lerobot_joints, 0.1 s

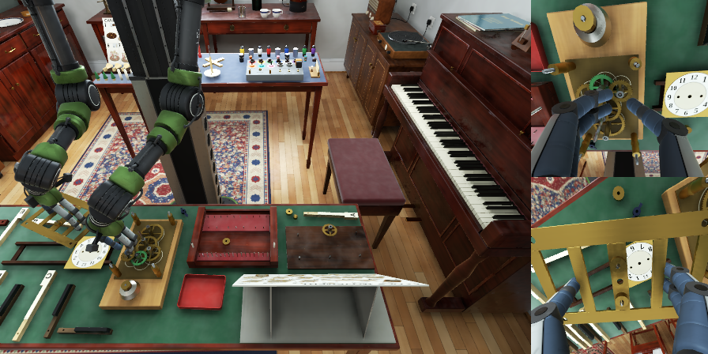R joints -8 2 92 -36 -112 -67, 446 -230 948, 0 0 -100, 40 92 0, 109, tips 0 -63 146, 12 63 147, -12 63 147. L joints -23 20 63 37 -76 96, 532 -30 915, 1 5 -100, -17 -98 -5, 19, tips 0 19 146, 12 -18 146, -12 -17 146. Torso joints 817. Base. Camera 980 401 1655, -71 0 -71, 1 100 -1
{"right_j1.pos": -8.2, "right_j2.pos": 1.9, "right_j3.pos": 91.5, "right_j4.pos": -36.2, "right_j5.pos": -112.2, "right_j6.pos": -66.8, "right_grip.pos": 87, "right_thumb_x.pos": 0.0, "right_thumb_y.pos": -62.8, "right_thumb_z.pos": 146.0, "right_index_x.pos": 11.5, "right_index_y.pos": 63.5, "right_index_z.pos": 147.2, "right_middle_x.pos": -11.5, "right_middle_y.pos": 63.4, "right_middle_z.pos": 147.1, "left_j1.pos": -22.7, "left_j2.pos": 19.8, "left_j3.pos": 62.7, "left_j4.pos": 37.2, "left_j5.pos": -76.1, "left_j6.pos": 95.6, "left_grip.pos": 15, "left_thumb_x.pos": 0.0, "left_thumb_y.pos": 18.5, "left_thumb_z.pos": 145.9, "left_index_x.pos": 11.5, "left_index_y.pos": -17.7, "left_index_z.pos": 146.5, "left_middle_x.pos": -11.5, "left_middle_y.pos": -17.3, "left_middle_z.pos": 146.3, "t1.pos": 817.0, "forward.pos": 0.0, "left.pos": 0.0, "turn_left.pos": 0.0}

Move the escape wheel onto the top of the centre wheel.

{"right_j1.pos": -8.1, "right_j2.pos": 1.9, "right_j3.pos": 91.7, "right_j4.pos": -36.2, "right_j5.pos": -112.3, "right_j6.pos": -67.0, "right_grip.pos": 75, "right_thumb_x.pos": 0.0, "right_thumb_y.pos": -28.5, "right_thumb_z.pos": 147.0, "right_index_x.pos": 11.5, "right_index_y.pos": 36.6, "right_index_z.pos": 149.2, "right_middle_x.pos": -11.5, "right_middle_y.pos": 35.6, "right_middle_z.pos": 149.2, "left_j1.pos": -22.7, "left_j2.pos": 20.9, "left_j3.pos": 58.8, "left_j4.pos": 37.7, "left_j5.pos": -73.7, "left_j6.pos": 93.8, "left_grip.pos": 15, "left_thumb_x.pos": 0.0, "left_thumb_y.pos": 18.5, "left_thumb_z.pos": 146.0, "left_index_x.pos": 11.5, "left_index_y.pos": -17.8, "left_index_z.pos": 146.4, "left_middle_x.pos": -11.5, "left_middle_y.pos": -17.2, "left_middle_z.pos": 146.3, "t1.pos": 817.2, "forward.pos": 0.0, "left.pos": 0.1, "turn_left.pos": 0.0}
